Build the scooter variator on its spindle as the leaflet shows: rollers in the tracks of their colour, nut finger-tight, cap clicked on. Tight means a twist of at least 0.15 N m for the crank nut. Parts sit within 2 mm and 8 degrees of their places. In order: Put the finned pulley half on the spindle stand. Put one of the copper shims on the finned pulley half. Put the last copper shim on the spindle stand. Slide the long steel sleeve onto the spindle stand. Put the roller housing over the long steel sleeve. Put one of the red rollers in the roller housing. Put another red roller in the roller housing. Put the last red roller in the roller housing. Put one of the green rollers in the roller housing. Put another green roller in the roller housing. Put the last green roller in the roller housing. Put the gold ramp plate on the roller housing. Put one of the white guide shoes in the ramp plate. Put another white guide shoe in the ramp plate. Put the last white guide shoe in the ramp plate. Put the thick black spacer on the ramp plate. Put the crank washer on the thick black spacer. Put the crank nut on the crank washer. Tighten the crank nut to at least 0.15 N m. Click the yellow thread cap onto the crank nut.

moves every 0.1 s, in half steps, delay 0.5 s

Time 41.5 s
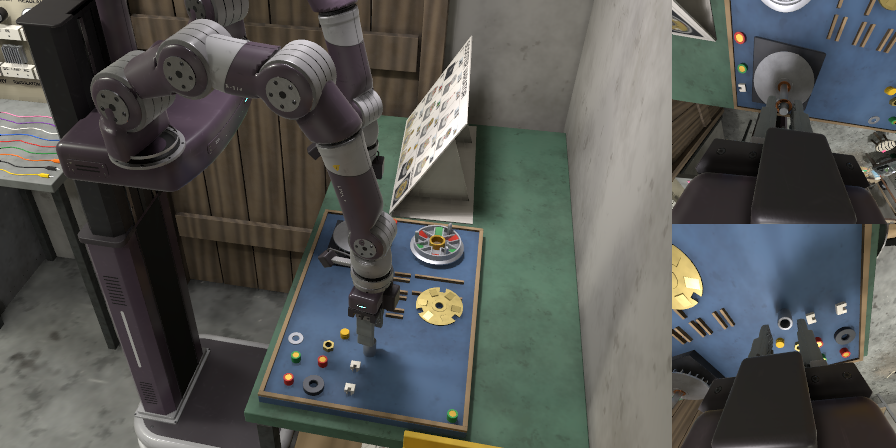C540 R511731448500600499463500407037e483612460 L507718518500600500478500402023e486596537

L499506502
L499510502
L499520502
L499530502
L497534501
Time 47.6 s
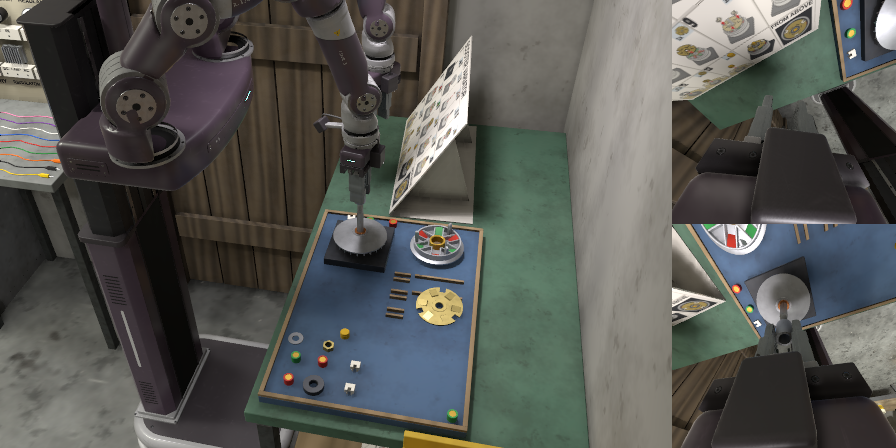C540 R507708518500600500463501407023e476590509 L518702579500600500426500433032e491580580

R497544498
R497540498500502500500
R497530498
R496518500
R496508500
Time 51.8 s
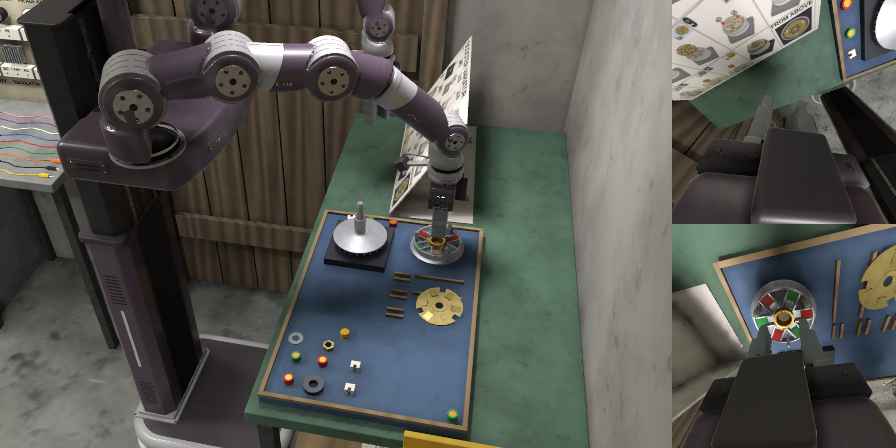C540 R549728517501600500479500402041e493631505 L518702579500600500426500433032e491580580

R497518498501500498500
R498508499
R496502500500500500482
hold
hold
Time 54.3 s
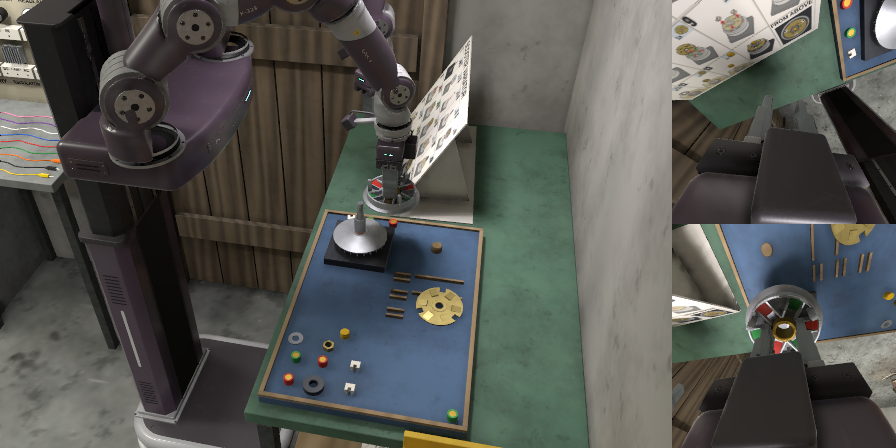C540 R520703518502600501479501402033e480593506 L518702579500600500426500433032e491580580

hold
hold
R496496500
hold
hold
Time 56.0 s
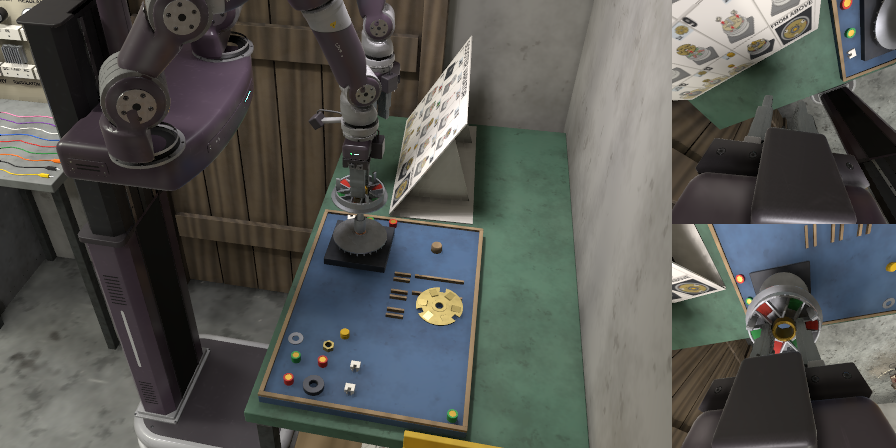C540 R507705519501600500479500402033e474587508 L518702579500600500426500433032e491580580

R497526498
R497526498
R498526499
R498530499
R497534501
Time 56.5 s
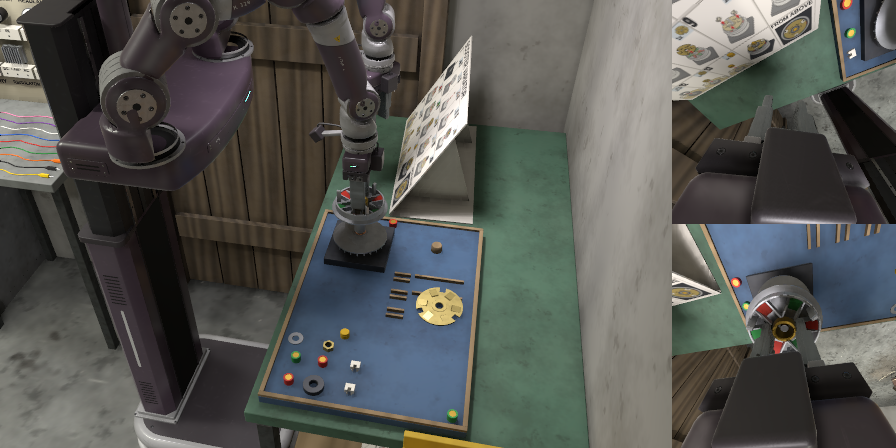C540 R508712519502600500479500402033e477592509 L518702579500600500426500433032e491580580

R496528500
R497518498
hold
R496500500
hold
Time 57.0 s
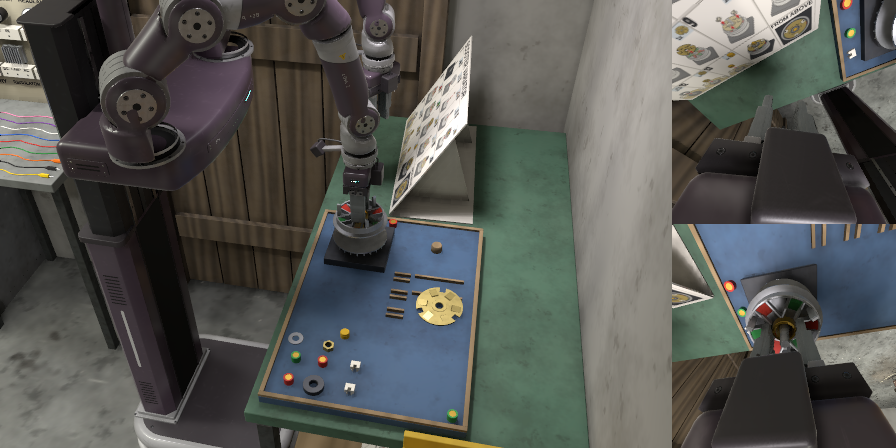C540 R508721519502600500479500402033e480599510 L518702579500600500426500433032e491580580

hold
R496502500500500500510
R496502500500500500508
hold
hold
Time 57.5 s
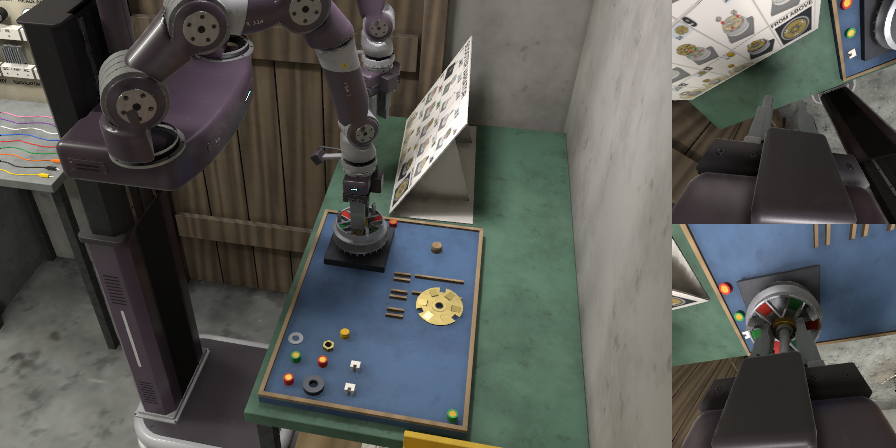C540 R508725518502600500479500402033e481603511 L518702579500600500426500433032e491580580

R497498498
R497480498
R499456497
R497430494
R494418483499500502487
R488428452500500504500
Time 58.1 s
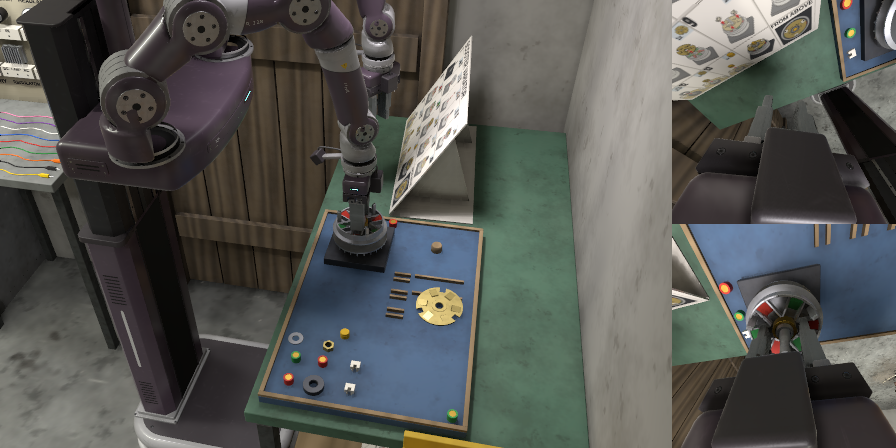C540 R508725519502600500479500402041e481603511 L518702579500600500426500433032e491580580

R484446422502500505500
R480470397502500508500
R474488382501500510500
R472498377500500509500
R472498377500500509500
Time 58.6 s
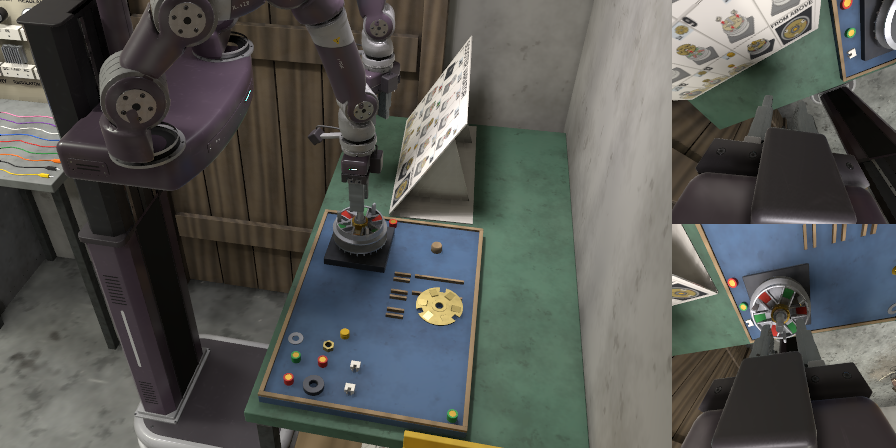C540 R507710516502600500479500402028e477592508 L518702579500600500426500433032e491580580

R471498379500500509500
R472500377500500509500
R472500377500500509500
R474502378500500509500
R474514387500500509500
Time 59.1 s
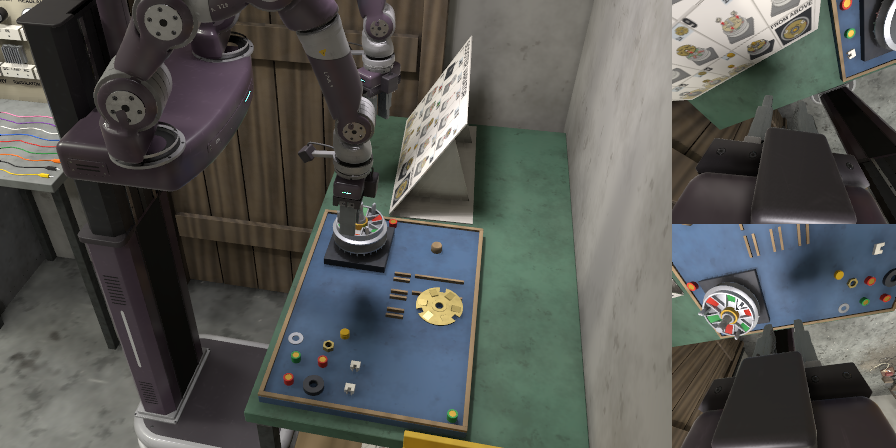C540 R501704487495600502479501402028e474585489 L518702579500600500426500433032e491580580

R478528400498500508500
R484542429497500505500
R489552457
R494560478
R496566491
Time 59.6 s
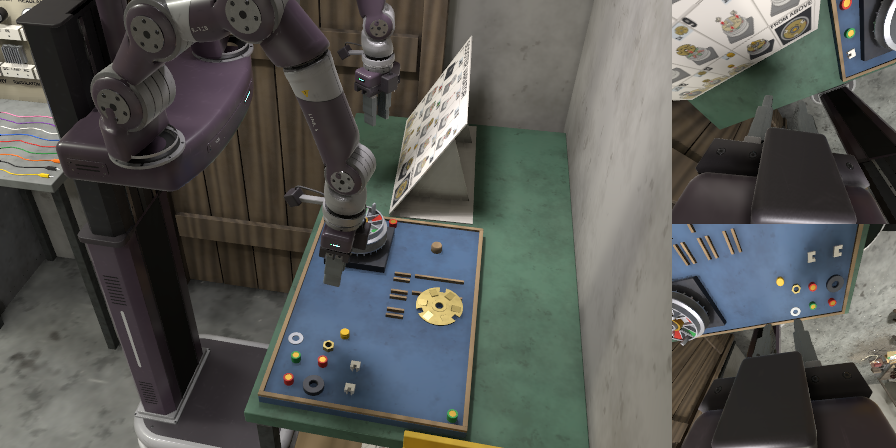C540 R494705455487599504479502402028e471587467 L518702579500600500426500433032e491580580

R497568496
R498566499
R497558501
R497546501
R499526502
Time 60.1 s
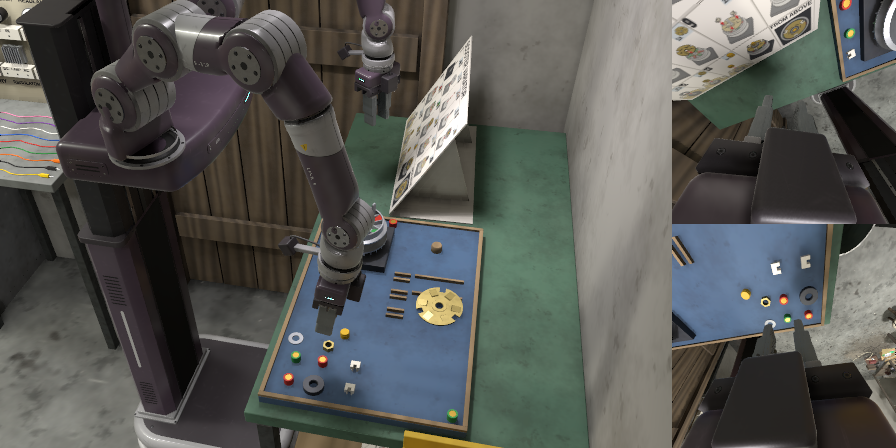C540 R491718441483599504479501402028e473598455 L518702579500600500426500433032e491580580

R499506502500500500500
hold
hold
hold
hold
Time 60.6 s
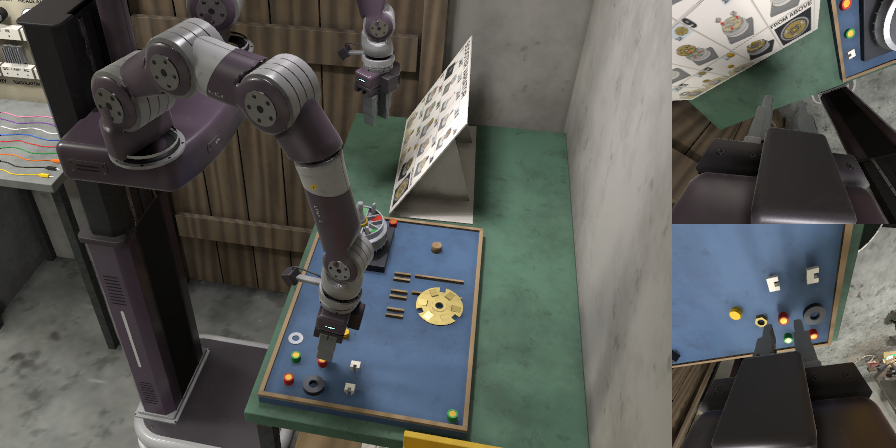C540 R491734440484599504479500402028e477614452 L518702579500600500426500433032e491580580

hold
R499498502
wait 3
R499516502
R500532500498498499500
R500534500
R499528502
R499522502
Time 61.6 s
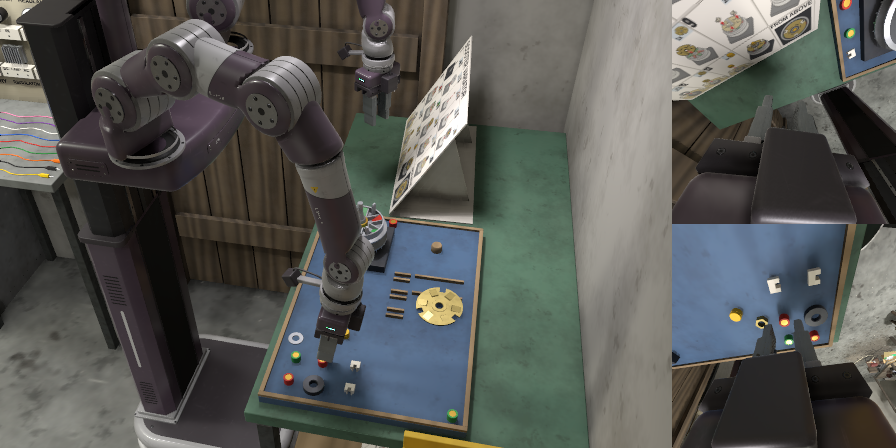C540 R491734440483599504479500402028e477614452 L518702579500600500426500433032e491580580

R499516502
R499508502
R500502500500500500483
hold
R497498501
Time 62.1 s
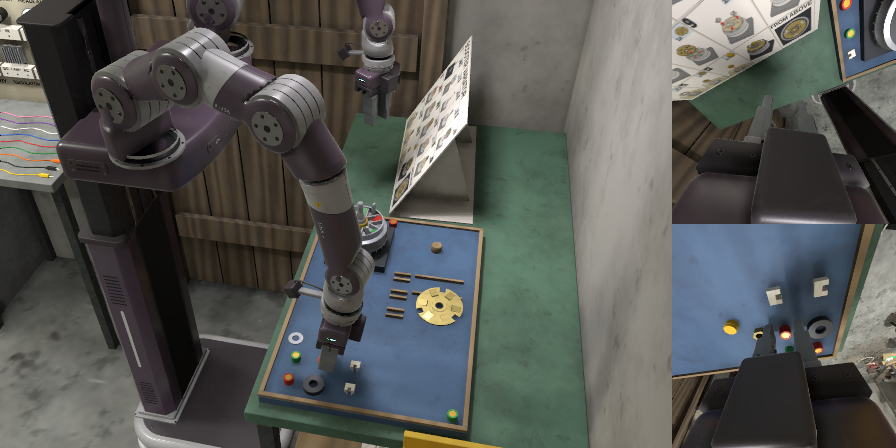C540 R492742440483599503480500402028e479621452 L518702579500600500426500433032e491580580

hold
R497494501501500498493
R499478502506500494500
R501462510508502490500
R507458533499500481500
R511462559488500473500
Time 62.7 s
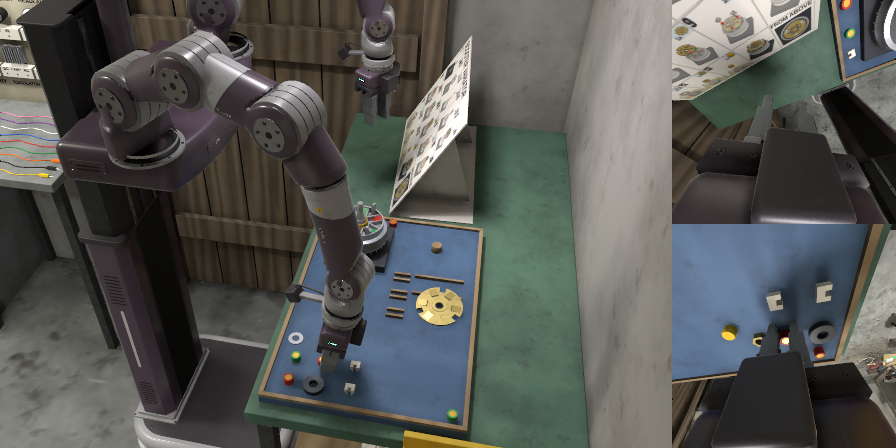C540 R492743440483599503480500402017e479623452 L518702579500600500426500433032e491580580

R511474559486500472500
R510484540489500475500e484482541 Le502502501
R508488527491500479500
R506490526493500480500
R505490528494500478500
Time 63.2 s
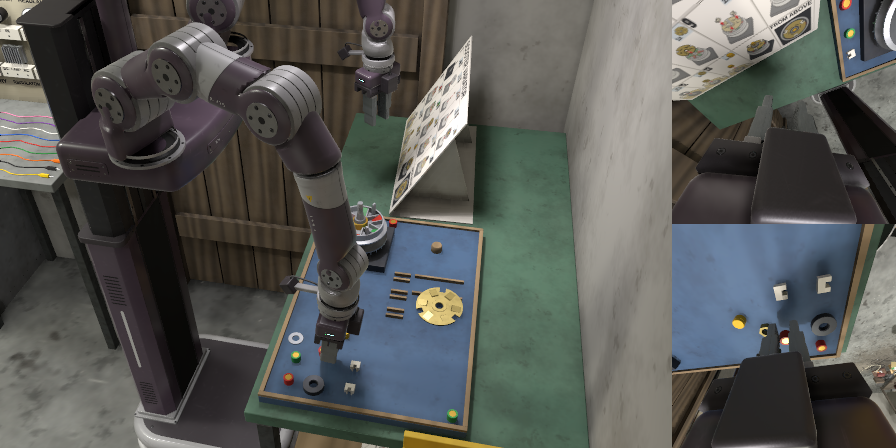C540 R493737443492600505480503402017e477615453 L518702579500600501426500433032e491580580

R504490530493500480500
R503492520496500486500
R500496509
hold
hold
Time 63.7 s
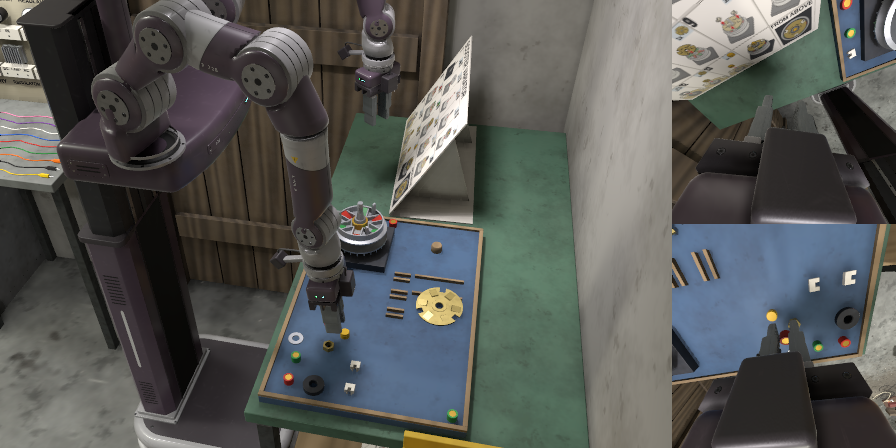C540 R496733454514599493479496402017e474608463 L518702579500600500426500433032e491580580

hold
R500498500
hold
hold
Re482506511
